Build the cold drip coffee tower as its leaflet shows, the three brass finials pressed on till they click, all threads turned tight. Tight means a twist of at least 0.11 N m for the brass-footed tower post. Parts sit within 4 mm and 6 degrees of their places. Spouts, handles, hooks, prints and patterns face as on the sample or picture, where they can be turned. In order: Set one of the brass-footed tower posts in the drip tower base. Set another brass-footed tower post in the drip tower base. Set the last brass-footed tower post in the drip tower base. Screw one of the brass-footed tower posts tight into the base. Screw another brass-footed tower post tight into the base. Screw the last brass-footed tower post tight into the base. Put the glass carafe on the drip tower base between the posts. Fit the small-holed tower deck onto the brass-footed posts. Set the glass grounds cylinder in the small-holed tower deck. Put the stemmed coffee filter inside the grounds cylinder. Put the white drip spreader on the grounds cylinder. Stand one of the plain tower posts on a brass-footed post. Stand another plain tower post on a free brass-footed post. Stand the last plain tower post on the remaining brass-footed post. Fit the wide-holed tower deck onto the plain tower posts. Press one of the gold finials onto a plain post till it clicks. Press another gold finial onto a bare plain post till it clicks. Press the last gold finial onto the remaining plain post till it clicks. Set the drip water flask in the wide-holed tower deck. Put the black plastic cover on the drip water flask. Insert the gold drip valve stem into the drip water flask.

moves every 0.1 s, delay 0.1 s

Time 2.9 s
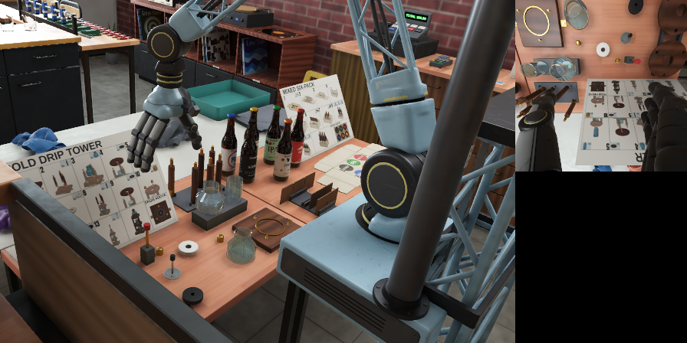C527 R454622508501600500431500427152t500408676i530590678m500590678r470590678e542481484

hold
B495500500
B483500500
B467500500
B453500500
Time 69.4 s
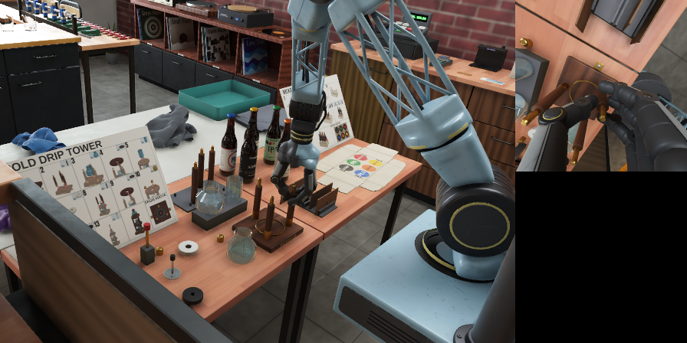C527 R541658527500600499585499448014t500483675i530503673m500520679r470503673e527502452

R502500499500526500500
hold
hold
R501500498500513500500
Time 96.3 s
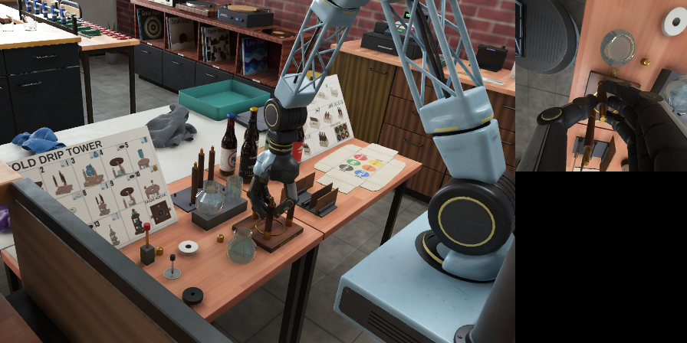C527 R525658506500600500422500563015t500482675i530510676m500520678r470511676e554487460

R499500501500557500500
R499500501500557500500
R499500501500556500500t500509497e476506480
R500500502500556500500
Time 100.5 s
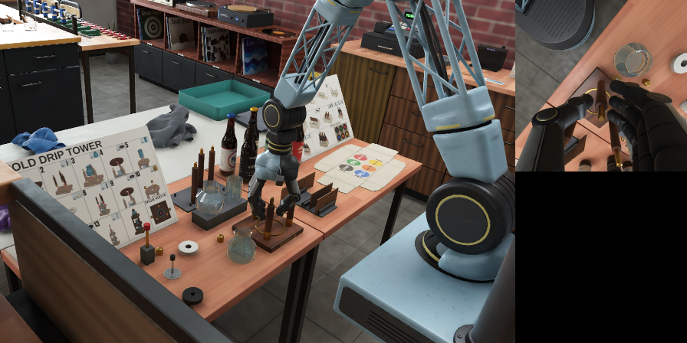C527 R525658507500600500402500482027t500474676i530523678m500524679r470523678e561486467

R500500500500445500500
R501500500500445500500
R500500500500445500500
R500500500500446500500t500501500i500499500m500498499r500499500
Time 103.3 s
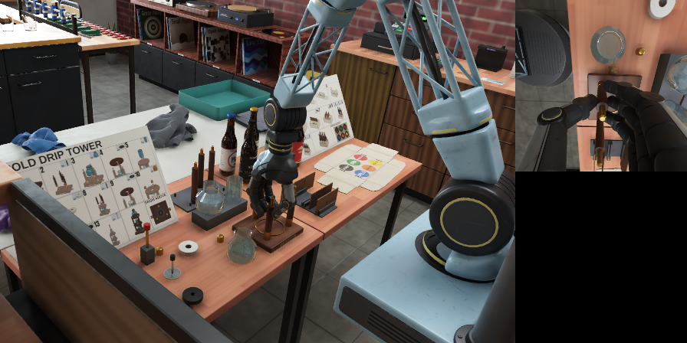C527 R525658506500600500440500580015t500481675i530512676m500520679r470511676e551487458

R500500501500556500500
R500500501500556500500
R500501501500556500500t500510496
R500501501500556499500t500518492i500495498m500486495r500495498
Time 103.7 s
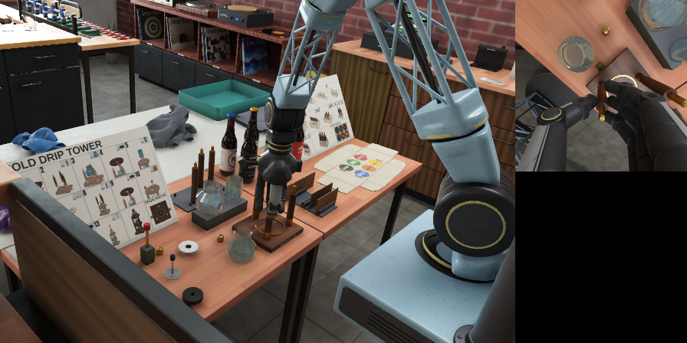C527 R524658506500600500524500597015t500481675i530512676m500520678r470511676e544489451

R500500501500556499500t500526487i500490496m500481493r500491496
R501500501500555500500t500526487r500491496e475510479
R502500501500554500500m500480492
R502500501500553500500t500525488i500498500m500479492
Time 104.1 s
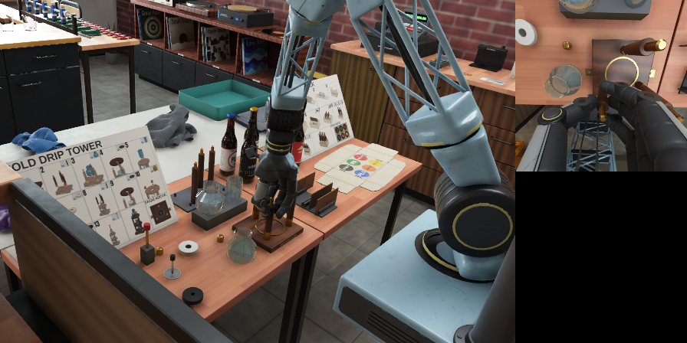C527 R524658506500600499580500560014t500483675i530504672m500520678r470503672e534493442

R502500501500553500500r500499500
R503500501500552500500
R503500500500552500500
R503500501500542500500
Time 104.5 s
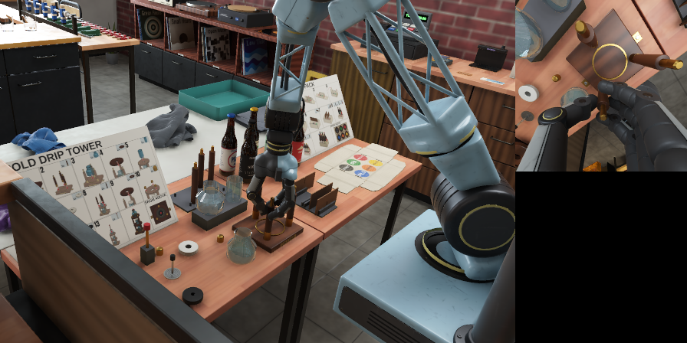C527 R524658506500600499599500490013t500484674i530503673m500521679r470502672e526498435

R503500502500523500500
Rt500522489
hold
Rt500521490
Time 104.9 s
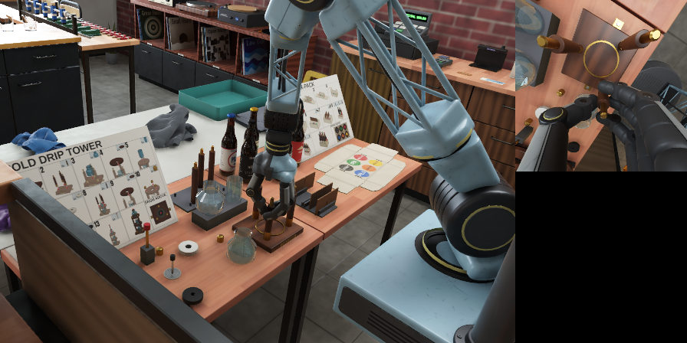C527 R523658506500600499596500471012t500485674i530503673m500520679r470502672e523500433

R505499503t500512495m500488496
R505498503t500501500m500499500
Rt500499500i500501500m500501500r500501500
hold
Rt500501499i500502500m500501500r500502500
Rt500502499i500502500m500502500r500502500
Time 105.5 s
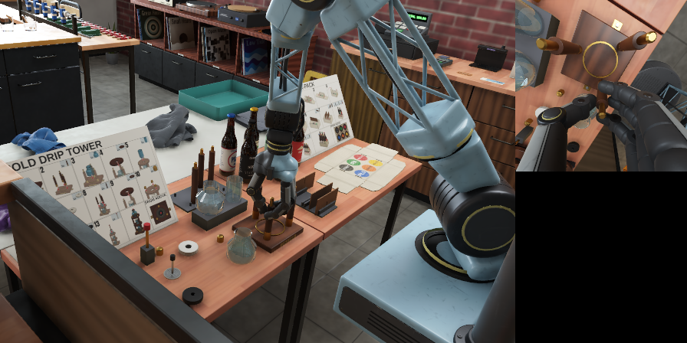C527 R524658507500600499595500470018t500480676i530504673m500521679r470503672e524499433

Rt500499499i500505501m500505500r500505501
Rt500493499i500515503m500507499r500515503
Rt500491499i500517504r500518504
Rt500491500i500514504m500502500r500515504
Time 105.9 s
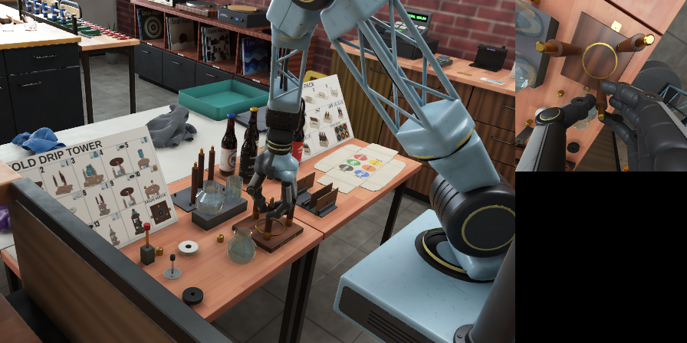C527 R525658507500600499595500470027t500477675i530513675m500526678r470512674e524499433

Rt500496500i500509502m500499500r500509503
R500496500t500500501i500505501m500498500r500505502
R500487500r500503501
R500477500
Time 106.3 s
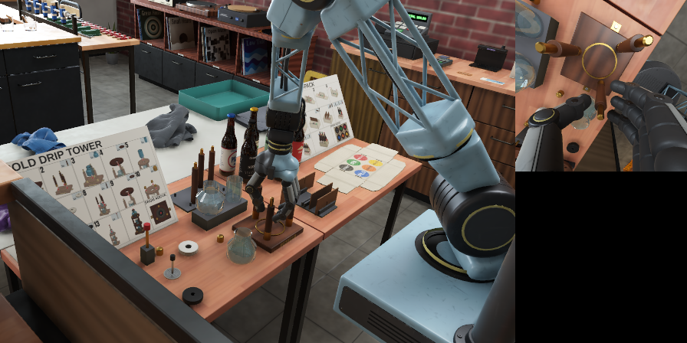C527 R525657507500600499595500470032t500471676i530525678m500527678r470524678e525498432

R500468500e512487479
R499465505e511488481
R496469513e507493490
R492475525t500497500i500504500m500502500r500504500e500500502
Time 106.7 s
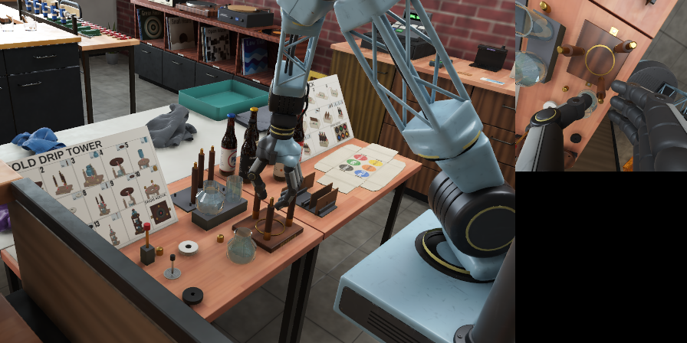C527 R524644508500600500595500470031t500472676i530525678m500526678r470525678e530493426

R488481537t500496500m500503500r500505500e492508513
R486487542500501499500m500503500r500504500e488513521
R487494541e487515524
R490500533e488515522
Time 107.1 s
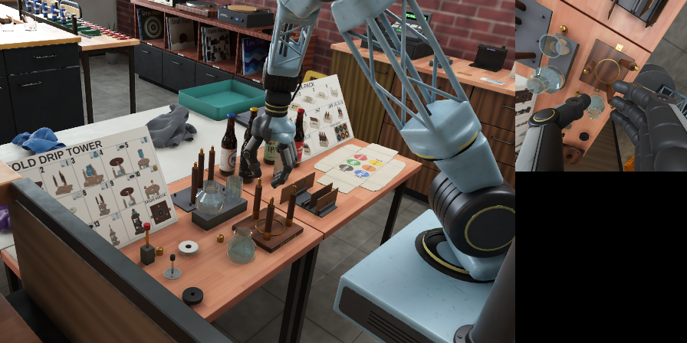C527 R518637525501600499595499469037t500469676i530529678m500529678r470530678e525498433

R493507522e490513517
R496509512500491501500e497506514
R498506505500472501500
R500501502501456501500
